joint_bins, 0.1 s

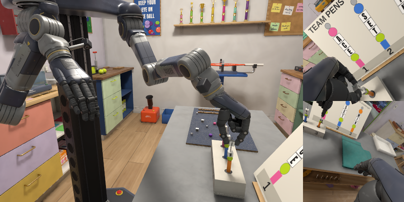R joints 82 29 -74 140 29 -104 18, 355 -241 249, 0 0 -100, 100 0 0, 96, tips 15 -12 123, 21 106 124, 4 106 125, -13 107 122, -28 104 102. L joints -21 55 -10 44 -22 -77 56, 668 22 153, 0 0 -100, -89 -45 0, 3, tips 16 -33 124, 16 -60 126, 7 -44 73, -10 -40 65, -21 -39 58. Torso joints 666. Base. Camera 826 -493 412, -64 72 -28, 75 66 -2

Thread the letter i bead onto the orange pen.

128 128 128 128 128 128 128 255 128 128 128 128 128 128 128 128 128 128 128 128 128 128 128 128 127 128 125 128 131 130 3 128 128 128 128 128 128 128 128 128 128 128 128 128 128 128 128 128 128 128
